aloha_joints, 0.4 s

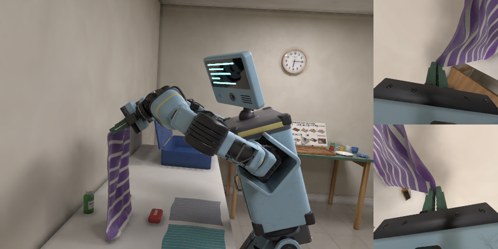R joints 129 10 -80 85 -122 91 -18, 603 5 466, 78 -1 -63, 63 0 78, 6. L joints 142 48 -98 107 68 -71 -26, 600 231 465, 81 0 -58, -58 -1 -81, 3. Torso joints 461. Base. Camera 256 1189 662, 7 -98 -16, -99 -8 6
[2.475, 0.833, -1.712, 1.864, 1.180, -1.245, -0.450, 0.03, 2.250, 0.167, -1.403, 1.479, -2.124, 1.588, -0.305, 0.05, 0.461, 0.000, 0.000, 0.000]

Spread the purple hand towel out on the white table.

[2.533, 0.787, -1.649, 1.749, 1.276, -1.307, -0.551, 0.05, 2.329, 0.144, -1.368, 1.409, -2.113, 1.597, -0.358, 0.07, 0.461, 0.000, 0.000, 0.000]
